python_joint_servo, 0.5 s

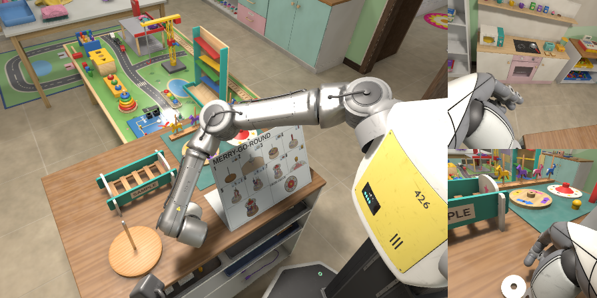R joints 64 36 -96 75 -126 94 12, 585 -290 42, 41 -22 -88, -48 -87 0, 32, tips 14 18 123, 16 84 125, 7 47 80, -10 44 71. L joints 67 58 -28 100 -107 83 -84, 658 139 559, 13 -73 -67, -86 -42 30, 104, tips 9 10 133, 25 -112 135, 7 -113 135, -11 -113 131. Torso joints 846. Base. Camera 540 265 1009, -13 -67 -73, -99 16 3
right.servo_j([1.110, 0.621, -1.670, 1.308, -2.207, 1.647, 0.217])
right.gripper.move(0.032)
right.move_thumb(0.014, 0.018, 0.123)
right.move_index(0.016, 0.084, 0.125)
right.move_middle(0.007, 0.047, 0.080)
right.move_ring(-0.010, 0.044, 0.071)
left.servo_j([1.162, 1.017, -0.483, 1.738, -1.860, 1.443, -1.469])
left.gripper.move(0.104)
left.move_thumb(0.009, 0.010, 0.133)
left.move_index(0.025, -0.112, 0.135)
left.move_middle(0.007, -0.113, 0.135)
left.move_ring(-0.011, -0.113, 0.131)
torso.move(0.846)
base.move(0.000, 0.000, 0.000)

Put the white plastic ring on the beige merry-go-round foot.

right.servo_j([1.061, 0.572, -1.673, 1.158, -2.230, 1.579, 0.178])
right.move_index(0.016, 0.083, 0.124)
right.move_ring(-0.011, 0.044, 0.072)
